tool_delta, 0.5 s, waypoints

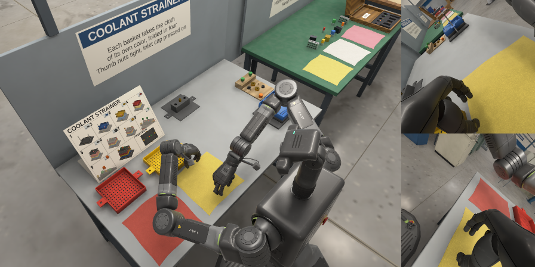R 109 1142 674, 0 100 0, -68 0 -73, 42, tips 15 18 124, 24 75 125, 6 75 125, -10 40 66, -21 39 60. L -40 1141 816, 0 100 0, -69 0 -73, 41, tips 15 -19 125, 24 -75 125, 6 -75 125, -10 -40 67, -22 -39 60. Base. Camera 1188, 0 75 66, 100 0 0

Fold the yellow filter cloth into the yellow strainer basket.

R499503532497500500501t500500500i500500500m500500500r500500500l500500500 L499497532503499500501t500500500i500500500m500500500r500500500l500500500 B500500500
